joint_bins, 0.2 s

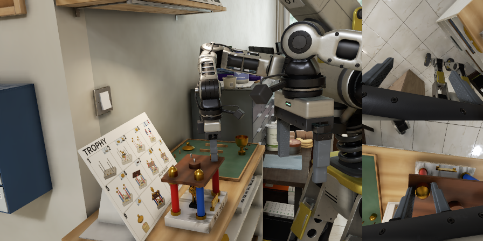R joints 105 30 -111 111 99 -74 -89, 383 -91 165, -2 0 -100, 24 97 -1, 33. L joints 138 77 -118 117 -72 102 -140, 342 344 305, 0 0 -100, 0 -100 0, 110. Torso joints 436. Base. Camera 629 843 535, -15 -96 -25, -98 17 -6

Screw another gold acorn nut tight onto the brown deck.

127 127 129 128 126 126 50 77 128 128 128 128 128 128 128 255 128 128 128 128
